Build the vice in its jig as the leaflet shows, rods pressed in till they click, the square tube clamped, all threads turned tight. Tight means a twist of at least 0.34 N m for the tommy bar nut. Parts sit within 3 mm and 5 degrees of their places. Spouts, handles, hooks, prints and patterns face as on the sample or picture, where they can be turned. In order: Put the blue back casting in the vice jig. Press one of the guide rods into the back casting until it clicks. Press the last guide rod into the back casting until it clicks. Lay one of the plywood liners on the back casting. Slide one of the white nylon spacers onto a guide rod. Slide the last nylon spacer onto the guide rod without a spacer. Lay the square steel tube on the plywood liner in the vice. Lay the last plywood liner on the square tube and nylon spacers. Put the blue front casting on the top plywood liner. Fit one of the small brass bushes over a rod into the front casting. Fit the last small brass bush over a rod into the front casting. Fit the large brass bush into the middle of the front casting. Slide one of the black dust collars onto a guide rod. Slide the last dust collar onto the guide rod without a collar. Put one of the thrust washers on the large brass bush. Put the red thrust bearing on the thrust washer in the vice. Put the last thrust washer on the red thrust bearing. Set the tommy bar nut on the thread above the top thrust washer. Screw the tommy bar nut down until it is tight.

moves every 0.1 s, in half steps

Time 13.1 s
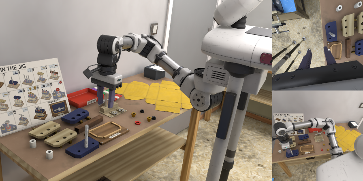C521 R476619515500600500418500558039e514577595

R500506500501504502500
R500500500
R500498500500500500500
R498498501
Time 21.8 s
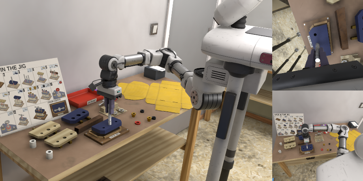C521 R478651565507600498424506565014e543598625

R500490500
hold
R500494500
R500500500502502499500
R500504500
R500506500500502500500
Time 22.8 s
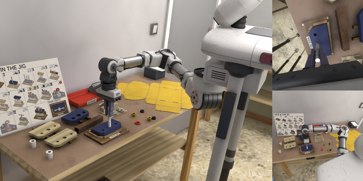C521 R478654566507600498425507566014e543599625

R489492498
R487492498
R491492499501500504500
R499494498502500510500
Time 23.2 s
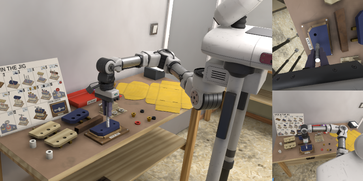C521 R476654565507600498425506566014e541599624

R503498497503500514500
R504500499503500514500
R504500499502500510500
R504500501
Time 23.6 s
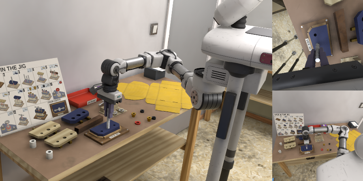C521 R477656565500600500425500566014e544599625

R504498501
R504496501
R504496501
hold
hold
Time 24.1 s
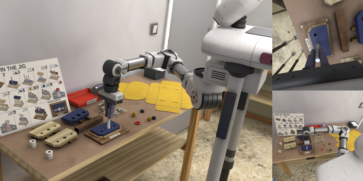C521 R478656565499600499425499566014e546600626

R500492500500500500500
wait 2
R500492500501500502500
hold
R500490500500500500500
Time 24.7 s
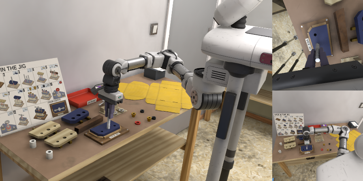C521 R478656565499600499425500566014e545600626

hold
hold
R502492499
R502500499501500502511
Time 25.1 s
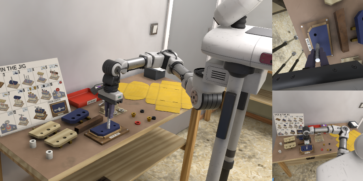C521 R478656565499600499425500566014e545600626

hold
R500498500500500500500
hold
hold
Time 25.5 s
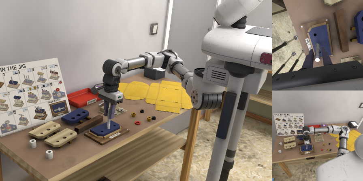C521 R478656565499600499425500566025e545600626

hold
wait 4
R500502500
R500502500502500499500
hold
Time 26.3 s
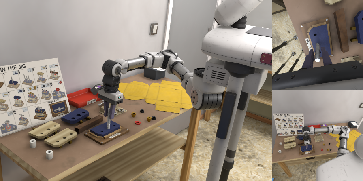C521 R478656565499600500425499566025e545600626

hold
R500488500
R502472499
R502448499
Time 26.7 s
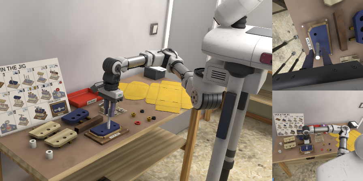C521 R478652565499600500425499566025e545598626

R500434506
R495432532
R492442560
R489468587
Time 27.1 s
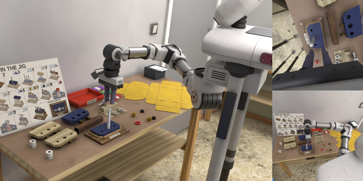C521 R477639573499600500425499566025e549593626

R488492600
R487506605
R487508605
R486508603
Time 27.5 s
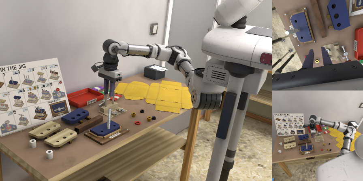C521 R475640595500600500425500566025e557595629

R486508603
R487508605
R488510600
R488514590
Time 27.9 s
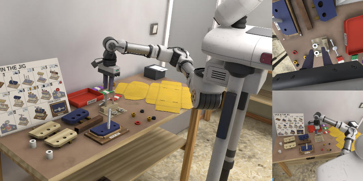C521 R472642616500600500425500566025e560598630

R491518574
R493520550
R497520527
R499512509
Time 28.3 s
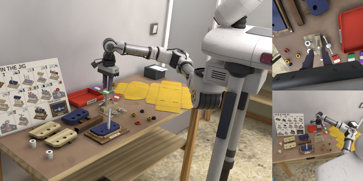C521 R471646625500600500425500566025e561600631

R499504503
hold
hold
R498514501500498500500
R498528501
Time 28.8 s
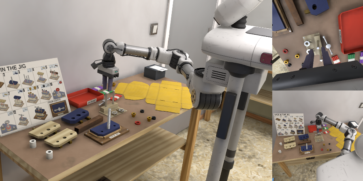C521 R471647625499600500424499565025e561601631

R498546501
R498552501
R500546500
R500534500
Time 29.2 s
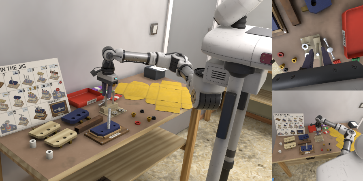C521 R471657626500600500424500565025e561605631

R499518498
hold
hold
R500500500502500499475
hold
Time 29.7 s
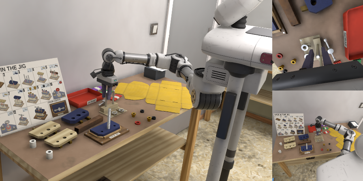C521 R471659625500600501424499565025e561606631

R500500500500500500500
hold
hold
hold
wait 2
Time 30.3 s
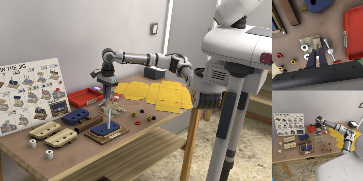C521 R471659625500600501424499565010e561606631

R500484500
R502470499
R503458490
R506456476
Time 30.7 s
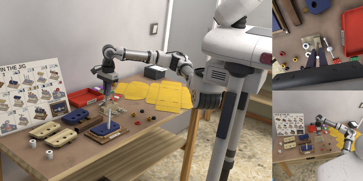C521 R471653624499600501424498565010e561604631

R516464445e502490499
R523476422e509494501
R527488405
R528492401
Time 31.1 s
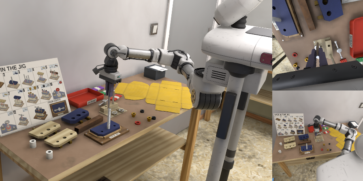C521 R475648608499600501424499565010e562601631

R529496398
R528496396
R527496399
R528496401
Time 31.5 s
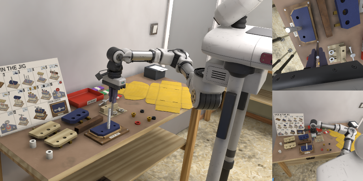C521 R481647587499600501424499565010e560599630

R525502412
R521508429
R513514453
R507516472
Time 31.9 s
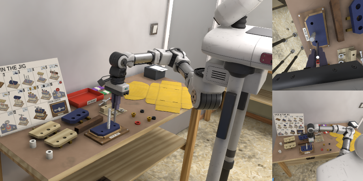C521 R484649573499600501424499565010e556598629

R504512488
hold
hold
hold
R498502501
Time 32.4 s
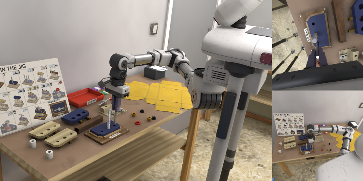C521 R485650572499600500424499565010e555599629

R498506501
R498510501
R500512500
R500512500
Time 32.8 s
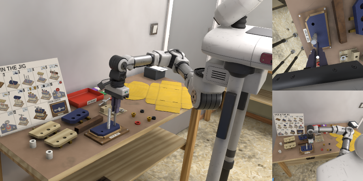C521 R485653573500600500424499565010e555599629

R500510500
R500508500
hold
hold
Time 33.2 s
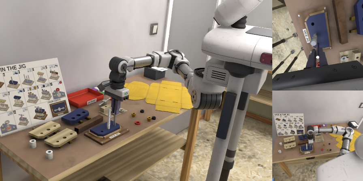C521 R485654573499600500424499565010e555600629

hold
R500506500
R500514500
R500516500
R500516500
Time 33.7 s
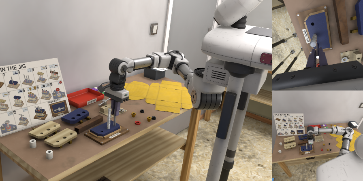C521 R485656573499600500424499565010e555601629

R500518500
R500524500
R500528500499500498500
R500530500
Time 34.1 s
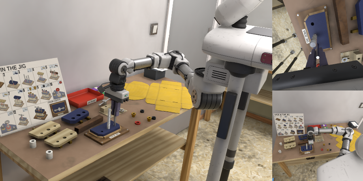C521 R485657573499600500424499565011e555602629

R500528500
hold
R500510500
R500500500
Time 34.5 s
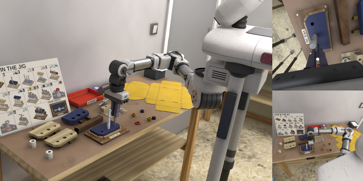C521 R485658573500600500424499565010e555602629

R500492500
R500484500
R500482500
hold
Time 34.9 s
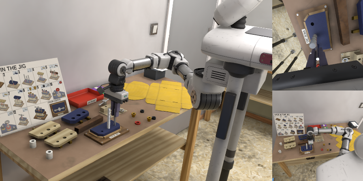C521 R484657573501600501424500565010e554601629

hold
hold
R502498499500500500500
hold
hold
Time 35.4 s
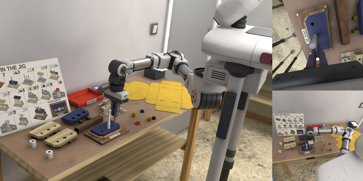C521 R484657573500600501424499565010e554601629

hold
R500498500500500500500
hold
hold
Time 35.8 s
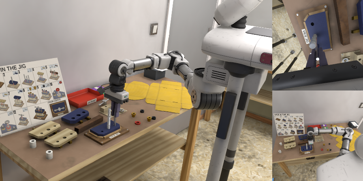C521 R485658573500600500424500565010e555602630

hold
hold
R500498500502500499511
hold
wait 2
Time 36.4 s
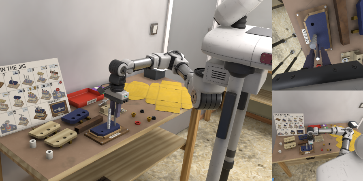C521 R484657573500600501424499565021e555601629

hold
hold
R500478500498500501500
R501454502498500501504
R500438517
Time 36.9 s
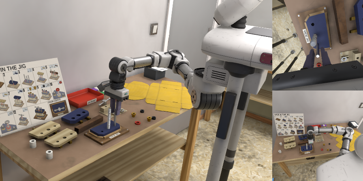C521 R484653573499600500424500565021e555600629

R497438539
R492456571
R491478597
R490494612
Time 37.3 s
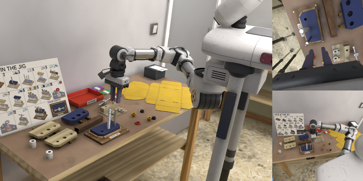C521 R483644586499600500424500565025e562597630

R489498617
R489498617
R490498614
R490498614
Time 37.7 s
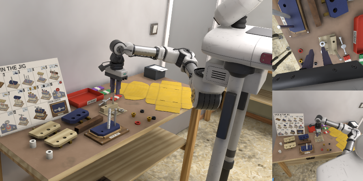C521 R482643610500600500424500565025e568599632

R488498613
R491502603
R491508586
R494516560
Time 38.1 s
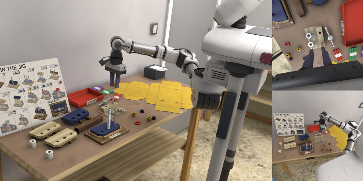C521 R480644631500600500424500565025e569600632

R495518534
R498514513
hold
hold
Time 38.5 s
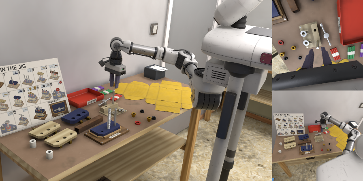C521 R480646636500600500424500565025e569601632

hold
R500512500
R500528500
R500546500
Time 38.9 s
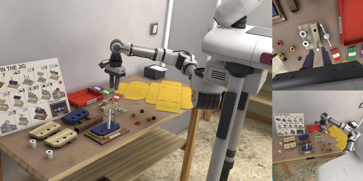C521 R480650636500600500424500565025e569602632

R500552500
R500546500
R500532500
R500518500
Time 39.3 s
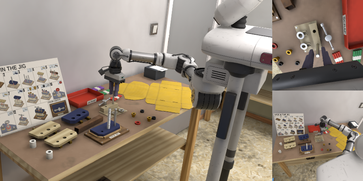C521 R480658636500600500424500565025e570607633

hold
hold
R500498500500500500475
hold
hold
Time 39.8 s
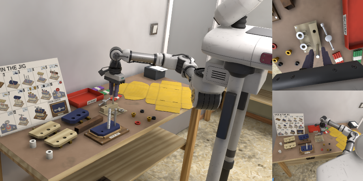C521 R480659636500600500424500565018e570607633

hold
hold
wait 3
R500486500
R500468500
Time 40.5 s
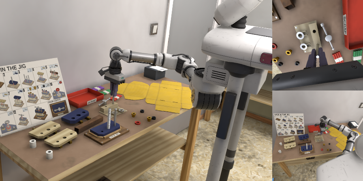C521 R480658636500600500424500565010e570607633

R499448498
R500436494
R499420481e492464495
R498412465e492444490
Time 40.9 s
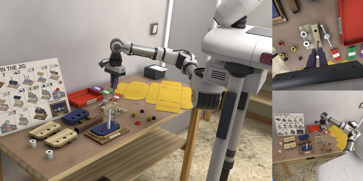C521 R479645634500600500424500565010e569600632

R494418438e488430485
R492430420e486436484
R492444407
R490450402
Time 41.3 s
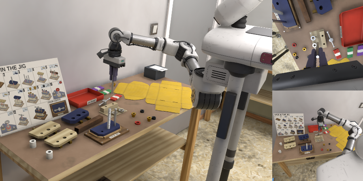C521 R478631622499600501424499565010e566588629

R491454399
R491454399
R491458399500500500500
R490462397
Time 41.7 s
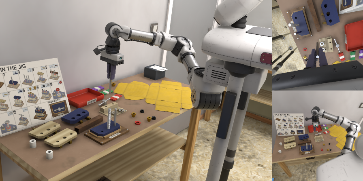C521 R476621598499600501424499565010e560581625

R490470395e450486480
R490480395e446492479
R490500395
R490522397
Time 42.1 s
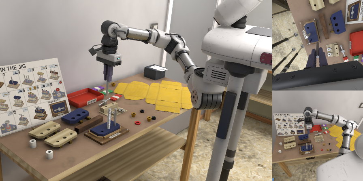C521 R473617576499600501424499565010e549578621

R492552409
R492574426
R495592446
R497598463
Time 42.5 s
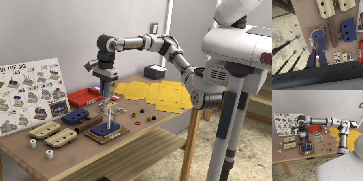C521 R472631560500600501424499565010e540581618

R499594479
R498582490
R501560496
R501538497
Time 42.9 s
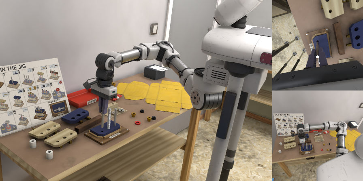C521 R471648557500600500424499565010e537588619

R500518500
hold
hold
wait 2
R500500500
